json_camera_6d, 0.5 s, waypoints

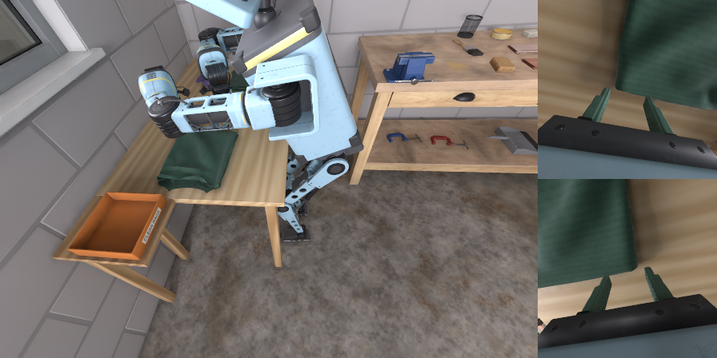R -175 -255 983, 8 63 78, 12 -78 62, 58. L -409 -260 1016, 8 63 77, -12 78 -62, 59. Base. Camera 1481, -8 -63 -77
{"right": {"position": [-0.175, -0.255, 0.983], "rotation": [-0.990, -0.044, 0.132, 0.117, -0.778, 0.617], "gripper": 0.058}, "left": {"position": [-0.409, -0.260, 1.016], "rotation": [0.990, 0.043, -0.135, -0.118, 0.777, -0.618], "gripper": 0.059}, "base": [0.000, 0.000, 0.000]}

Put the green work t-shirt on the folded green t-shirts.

{"right": {"position": [-0.176, -0.237, 1.006], "rotation": [-0.990, -0.043, 0.136, 0.125, -0.719, 0.684], "gripper": 0.059}, "left": {"position": [-0.403, -0.245, 1.040], "rotation": [0.990, 0.046, -0.133, -0.125, 0.717, -0.686], "gripper": 0.056}, "base": [0.000, 0.000, 0.000]}
